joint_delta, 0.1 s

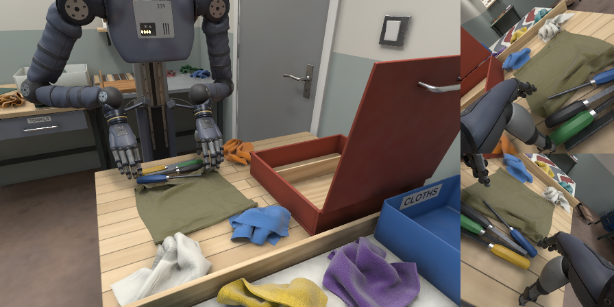R joints -17 35 -36 130 -8 -68 51, 318 -148 850, -2 6 -100, 100 4 -2, 96, tips 15 -12 123, 21 102 126, 4 106 125, -13 107 122, -28 104 102. L joints -12 13 -36 120 -17 -70 39, 371 69 850, 3 -6 -100, -100 3 -3, 96, tips 15 13 122, 21 -106 124, 4 -106 125, -13 -107 121, -28 -103 103. Torso joints 809. Base. Camera 1165 -195 1304, -81 37 -46, 41 91 1

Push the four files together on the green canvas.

R535492497474557544483500t500499500i501504499m500499500r500500500l500499501 L490497489507538517495500t500500500i500500500m500500500r500500501l499499499 B500500500
